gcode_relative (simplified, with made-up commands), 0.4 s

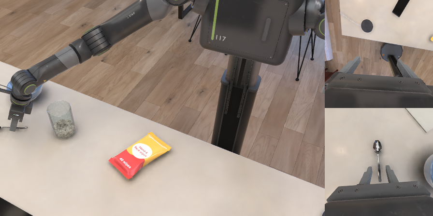R 511 -705 31, 20 -36 -91, -87 -49 0, 40. L 312 318 383, 0 0 -100, 0 -100 0, 110. Camera 1096 121 965, -66 -27 -70, -39 92 1

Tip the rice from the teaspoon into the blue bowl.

T1 G91 G1 X-7.1 Y11.6 Z53.8
